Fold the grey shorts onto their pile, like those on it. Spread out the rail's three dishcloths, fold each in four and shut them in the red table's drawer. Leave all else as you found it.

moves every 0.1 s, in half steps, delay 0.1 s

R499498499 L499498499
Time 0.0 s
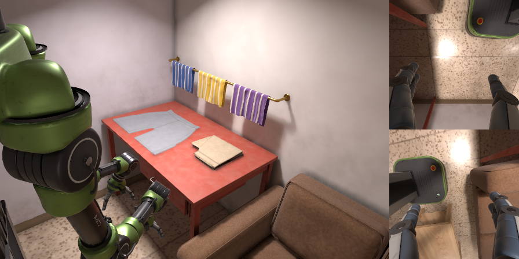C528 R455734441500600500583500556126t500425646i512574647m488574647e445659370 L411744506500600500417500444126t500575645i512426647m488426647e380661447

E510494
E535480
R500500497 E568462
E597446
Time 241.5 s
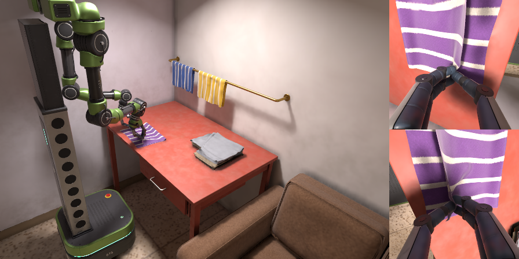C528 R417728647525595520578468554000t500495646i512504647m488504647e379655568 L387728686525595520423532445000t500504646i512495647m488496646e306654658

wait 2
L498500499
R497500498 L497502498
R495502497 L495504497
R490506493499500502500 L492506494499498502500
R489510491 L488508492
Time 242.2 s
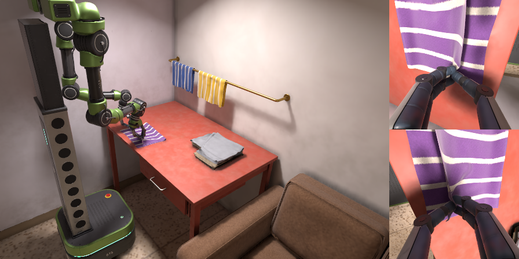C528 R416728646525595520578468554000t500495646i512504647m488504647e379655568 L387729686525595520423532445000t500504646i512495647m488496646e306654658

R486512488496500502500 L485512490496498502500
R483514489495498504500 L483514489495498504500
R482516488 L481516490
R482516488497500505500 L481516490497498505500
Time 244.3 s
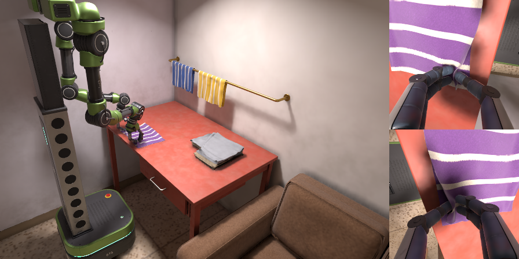C528 R411734643520597516579474555012t500485645i512514646m488515647e378655567 L381734682520597517423526442010t500514644i512487645m488486645e304654658

Ri500509500 Lt500510501i500491501m500490501
Rt500496500m500503500
L497498498m500499500
R493500496 L493498496
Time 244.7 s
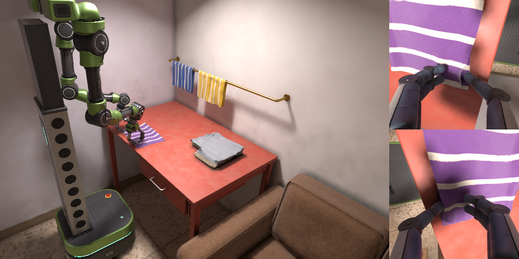C528 R411734643520597516579474555036t500473646i512526647m488526646e378655567 L381734682520597517423526442037t500528646i512474647m488474646e304654658

R488498492 L489500491t500499500
R487498491 L489498491
R490496493 L491498492
R492498494 L492496494
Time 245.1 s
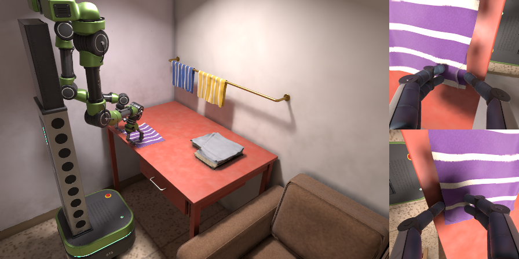C528 R409734641520597516579474555036t500473645i512526647m488526646e378654566 L380734681520597517423526442036t500527646i512474647m488474646e303654657

R493498496 L492498494
R493498496 L492498494
R493496496 L492498494
R493496493 L492496494
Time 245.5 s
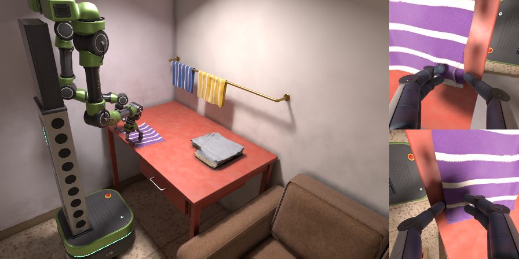C528 R408734641520597516579474555036t500473645i512526647m488526646e377654565 L379734680520597517423526442036t500527646i512474647m488474646e301654657

R493498493 L494496494
R493498496 L496498495
R495496497t500498500i500502500m500502500 L497498498t500502500i500498500m500498500
R497490498501500498500 L497492498501500498500
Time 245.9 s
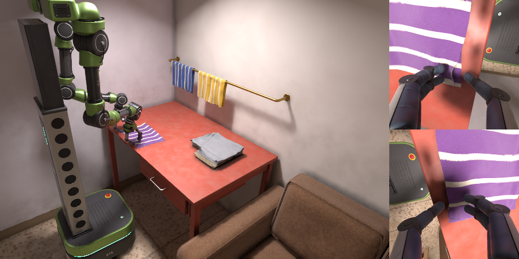C528 R407733640520597516579474555036t500473645i512526647m488526646e377654564 L378733680520597517423526442036t500527646i512474647m488474646e300653657

R497482498503500495500 L495482497503500495500
R495468497508500491500 L495468497507500490500
R493456493510500488500 L493458496509498487500
R493450488514502486500 L494450498510494485500
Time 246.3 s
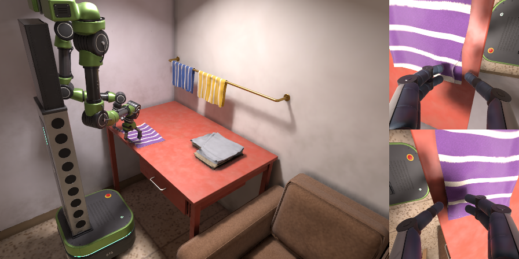C528 R407730640523595519578470555040t500471645i512528647m488528646e376654561 L377730680523595519424530443039t500529646i512472647m488472646e298653656

R494448487514504486500 L494448501507492486500
R498448482516506487500 L496448507505488484500
R501448477516508487500 L497448512505488484500
R504452472516508487500 L496452517505488484500
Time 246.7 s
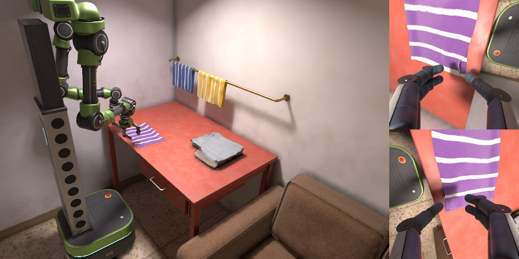C528 R406720637532591527577459549040t500471645i512528647m488528646e373652552 L377721680531592525430539440040t500529646i512472647m488472646e291651654

R504458472513506487500 L498456518505490484500
R505468474509504489500 L497468515505490489500
R505478482507504493500 L499476512503494492500
L499488509502496497500
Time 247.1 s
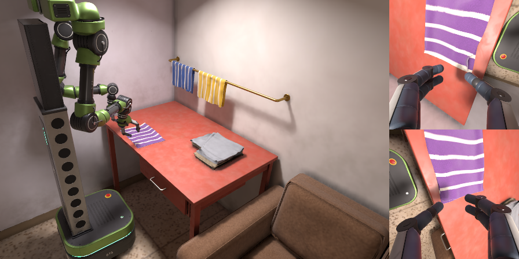C528 R407713633539586532575450543040t500471645i512528647m488528646e370649543 L377713683536588530437547438040t500529646i512472647m488472646e286650652

hold
hold
hold
R498500499
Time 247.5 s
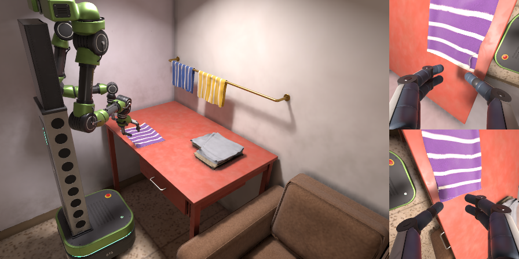C528 R408712632540585533575449542040t500471645i512528647m488528646e369649541 L377712684537588530439548437040t500529646i512472647m488472646e285649651

B500500499
B500500493
B500500483
B500500472
B500500461
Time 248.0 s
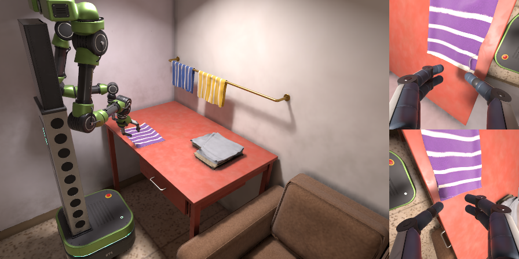C528 R408712631541585532576449540040t500471645i512528647m488528646e368649540 L378712683538588530437548439040t500529646i512472647m488472646e286649652

B500500451
B500500442
B500500434
B500500428
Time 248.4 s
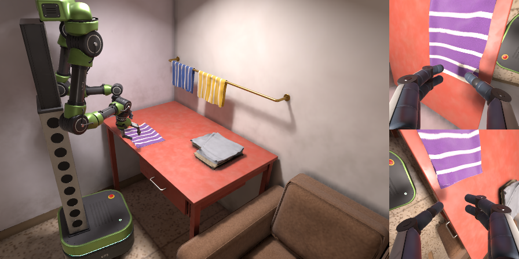C528 R411712620545585526581449529040t500471645i512528647m488528646e358649535 L389712676541588524429548448040t500529646i512472647m488472646e293649658

B500500424
B500500421
B500500420
B500500421
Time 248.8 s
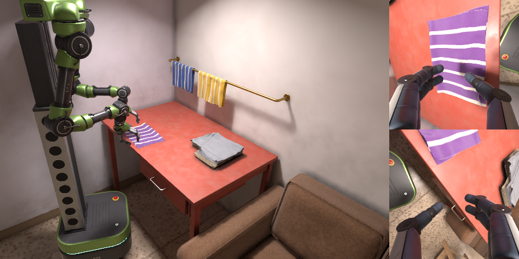C528 R412712602550585515585449510040t500471645i512528647m488528646e342648531 L403712662546588514419548465040t500529646i512472647m488472646e306649665

B500500424
B500500428
B500500433
B500500440
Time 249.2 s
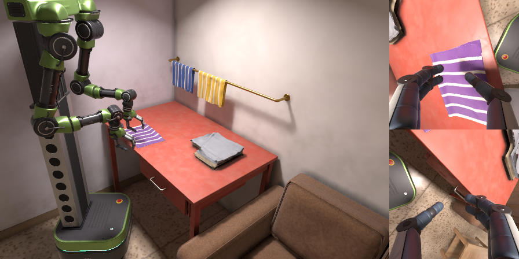C528 R410712583552585504585449491040t500471645i512528647m488528646e325648531 L414712644548588504414548484040t500529646i512472647m488472646e320649670

B500500449
B500500459
B500500469
B500500481
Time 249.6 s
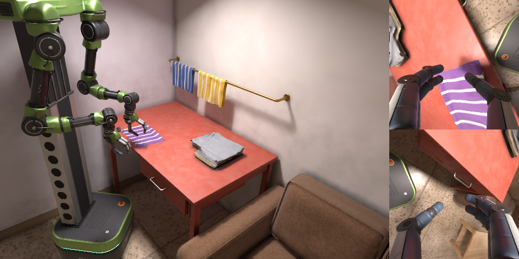C528 R405712571552585495583449477040t500471645i512528647m488528646e312648533 L419712630548588496412548499040t500529646i512472647m488472646e332649670

B500500492
hold
hold
R500502500500498498500
R502506498499494496500
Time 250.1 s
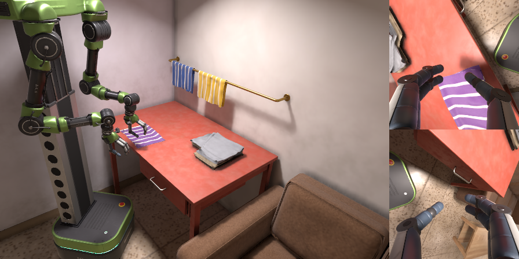C528 R404712569552585494582449475040t500471645i512528647m488528646e311648533 L420712628548588494412548501040t500529646i512472647m488472646e333649670

R501510496499490494500
R503514493498486492500
R506520488498482490500
R509526486497478488500
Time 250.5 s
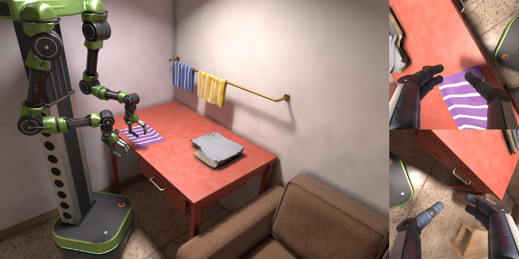C528 R405714569554584496582446479040t500471645i512528647m488528646e310648533 L420712628548588494412548501040t500529646i512472647m488472646e333649670

R513532485497474486500
R516538482496470482500
R520542479496468482500
R521546477496468480500
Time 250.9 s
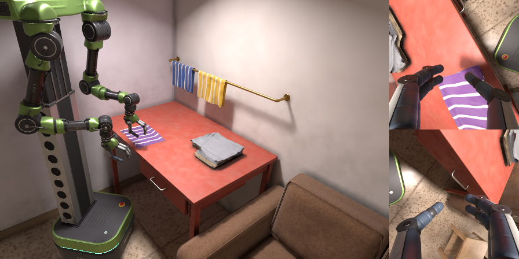C528 R407719566561579504579439493040t500471645i512528647m488528646e308647535 L420712628548588494412548501040t500529646i512472647m488472646e333649670

R523548476496468482500
R525550476496468482500
R529550475496468482500
R531552475496468480500
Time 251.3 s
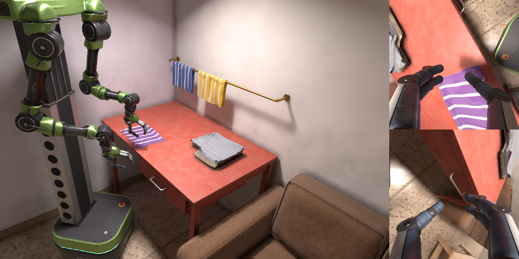C528 R412728562568572515572431509040t500471645i512528647m488528646e307647540 L420712628548588494412548501040t500529646i512472647m488472646e333649670

R535554474498468482500
R539556475500466484500
R550560478505466487500
R559562481506466488500
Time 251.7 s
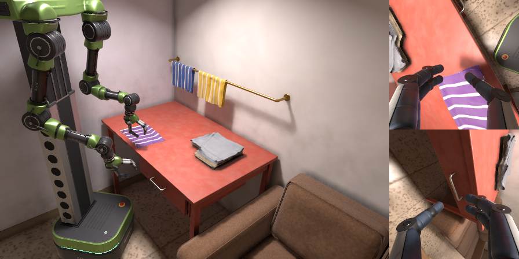C528 R418737558571564529560424523040t500471645i512528647m488528646e312650548 L420712628548588494412548501040t500529646i512472647m488472646e333649670

R564560484506470488500
R562554486504472489500
R555548490504476491500
R545540492503480493500
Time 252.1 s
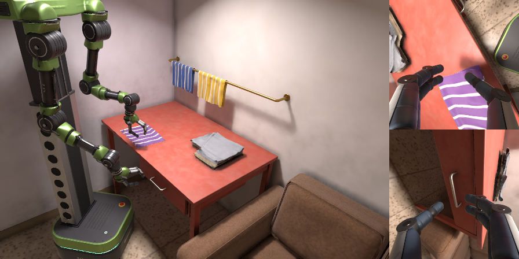C528 R429748556568558545549418531040t500471645i512528647m488528646e329654550 L420712628548588494412548501040t500529646i512472647m488472646e333649671

R534530494503486495500
R524520497502490498500
hold
R504504499
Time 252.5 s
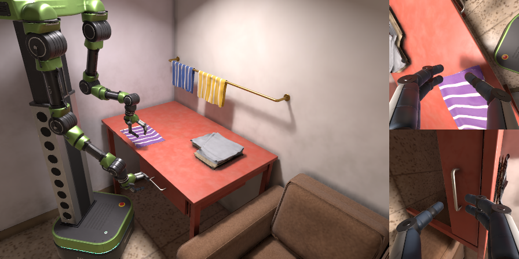C528 R436754555565554553542416534040t500471645i512528647m488528646e343655547 L420712627548588494412548501040t500529646i512472647m488472646e333649670

hold
hold
hold
R502500502t500505500i500495500m500495500
R505504505
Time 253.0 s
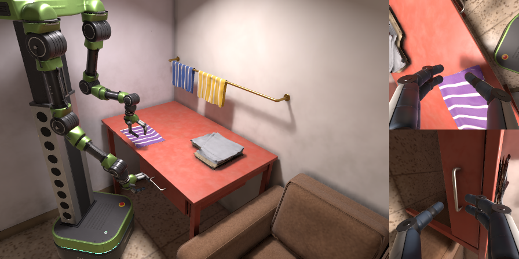C528 R437755554565554553542416534040t500471645i512528647m488528646e344655547 L420712628548588494412548501040t500529646i512472647m488472646e333649670

R508506508502500498500t500505500i500495500m500495500
R513510511t500505500i500495500m500495500
R516514515502500498500t500505500i500495500m500495500
R520516516502500498500t500502500i500498500m500498500
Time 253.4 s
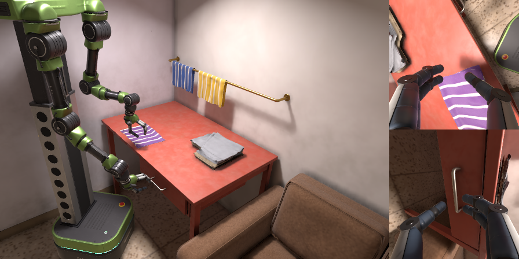C528 R439756556565553554541415534027t500478645i512522647m488522646e347655546 L420712628548588494412548501040t500529646i512472647m488472646e333649670

R525518519503500497500t500509497i500493498m500493498
R525520521503500495500t500503499i500498499m500498499
R528520522t500508497i500494498m500494498
R526520523502500498500t500497502i500501501m500502501
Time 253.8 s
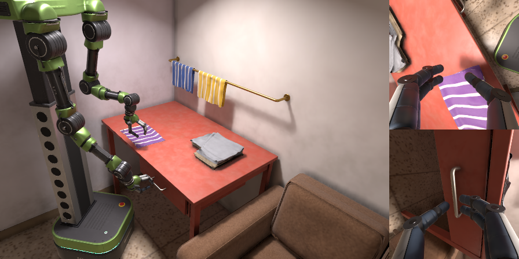C528 R443759559566551555540414532016t500484644i512517645m488517645e353654545 L420712628548588494412548501040t500529646i512472647m488472646e333649670

R525518521t500496502
R523518519
R520516518m500501501
R518512514
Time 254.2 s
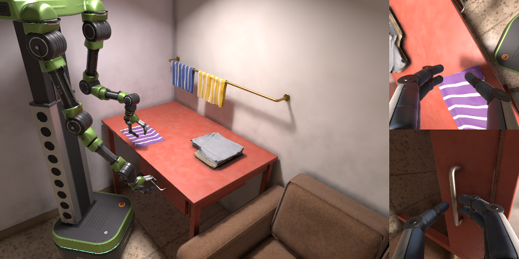C528 R447763563567550555539413532020t500481645i512517646m488518646e363652544 L420713628548588494412548501040t500529646i512472647m488472646e333649670

R511508512i500501500
R508504508t500504500i500496500m500496500
R503504505t500505500m500495500
Rt500505500m500495500
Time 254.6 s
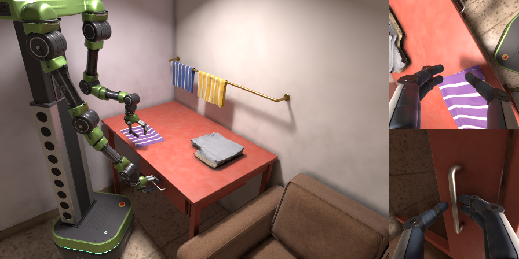C528 R450765565567550555539413532019t500481646i512517646m488518647e371650544 L420713628548588494412548501040t500529646i512472647m488472646e333649671

R500502502t500505500i500495500m500495500
R502500502t500505500m500495500
R502500502t500505500i500495500m500494500
R500500502t500505500i500495500m500494500
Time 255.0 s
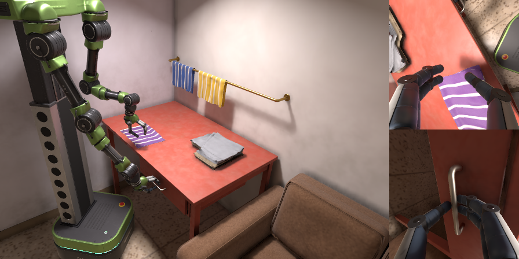C528 R451765565567550555539413532007t500488646i512512646m488512647e375649544 L420712628548588494412548501040t500529646i512472647m488472646e333649671

Rt500505500i500495500m500494500
Rt500504500i500495500
Rt500503499i500498499m500497499
Rt500511495i500492497m500491496
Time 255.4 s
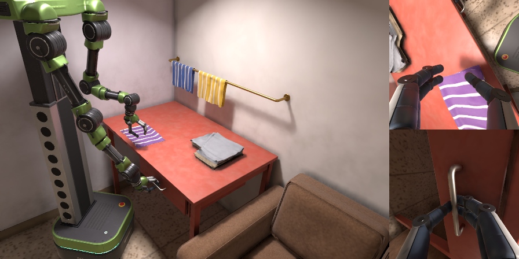C528 R451766566567550555539413532000t500493646i512507647m488506647e376649544 L420713628548588494412548501040t500529646i512472647m488472646e333649671

Rt500519489i500486493m500485492
Rt500523486i500483491m500481490
Rm500483491
Rt500521487
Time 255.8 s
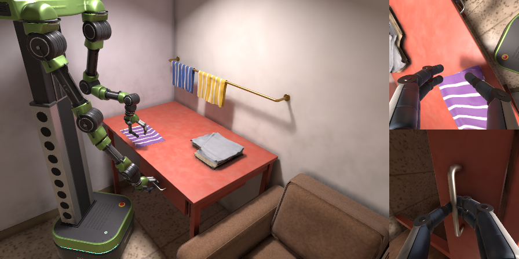C528 R451766566567550555539414532000t500496644i512503645m488502646e376648544 L420713628548588494412548501040t500529646i512472647m488472646e333649671

Rt500520488
hold
R495496495
R490498494
R485498489
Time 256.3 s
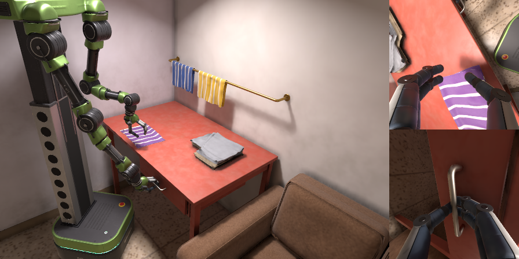C528 R451766566567550555539413532000t500497644i512502645m488502645e376649544 L420713628547588494412548501040t500529646i512472647m488472646e333649671

R480496486
R475496479
R470496476
R465498473
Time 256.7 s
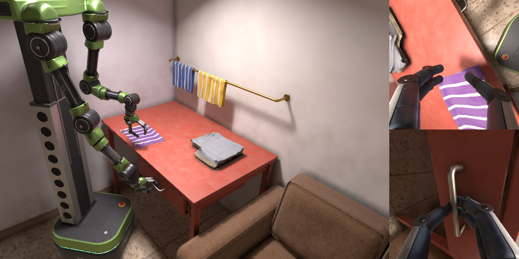C528 R448766564567550555539414532000t500497644i512502645m488502645e371650544 L420713628547588494412548501040t500529646i512472647m488472646e333649671

R462496470
R458496466498500500500
R453496463
R450496462
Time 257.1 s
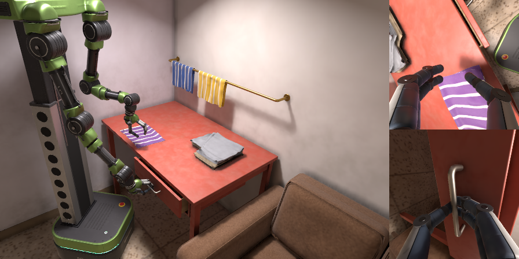C528 R443766559566551555539414532000t500497644i512502645m488502645e363652543 L420713628547588494412548501040t500529646i512472647m488472646e333649671

R450496460498500502500
R450496460
R450496460
R450496460
